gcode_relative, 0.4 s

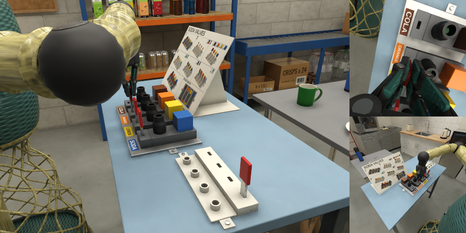R 516 -137 117, 1 0 -100, 100 4 1, 7. Base. Camera 445 -998 405, 23 88 -42, 96 -27 -4

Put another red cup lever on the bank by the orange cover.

G91 G1 X-0.2 Y0.7 Z-11.8 A0.0 B0.0 C0.0 S0.2
